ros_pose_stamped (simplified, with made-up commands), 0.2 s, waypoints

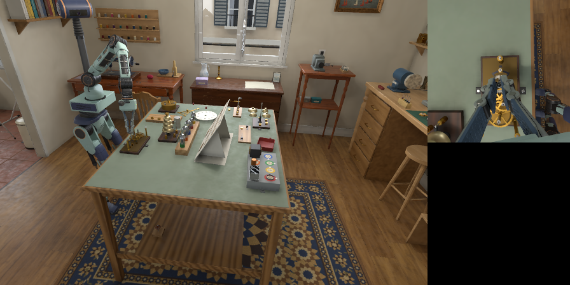R 458 -353 139, 7 -28 -96, -97 -25 0, 11. Base. Camera 1183 -1716 890, -12 86 -50, 99 15 2
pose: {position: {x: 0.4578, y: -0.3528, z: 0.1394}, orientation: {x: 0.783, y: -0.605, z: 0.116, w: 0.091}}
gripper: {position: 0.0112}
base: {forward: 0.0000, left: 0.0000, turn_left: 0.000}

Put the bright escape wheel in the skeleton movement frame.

pose: {position: {x: 0.4570, y: -0.3522, z: 0.1341}, orientation: {x: 0.780, y: -0.607, z: 0.121, w: 0.092}}
gripper: {position: 0.0000}
base: {forward: -0.0001, left: -0.0001, turn_left: 0.000}
